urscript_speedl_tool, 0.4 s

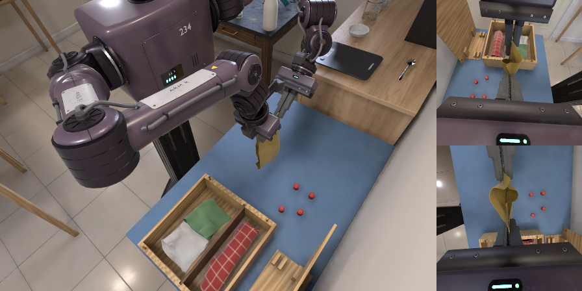R 60 601 460, 16 97 19, 76 0 -65, 3. L 118 581 528, -50 64 -58, -76 0 65, 2. Base. Camera 901, -8 80 59, 99 10 0

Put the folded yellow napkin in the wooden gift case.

speedl(in_tool([-0.101, 0.003, -0.072, 0.01, -0.01, 0.00]), a=5) # right
rq_move(255) # right
speedl(in_tool([0.104, -0.004, 0.065, 0.00, 0.00, 0.00]), a=5) # left
rq_move(255) # left
set_base([0.000, 0.000, 0.000])
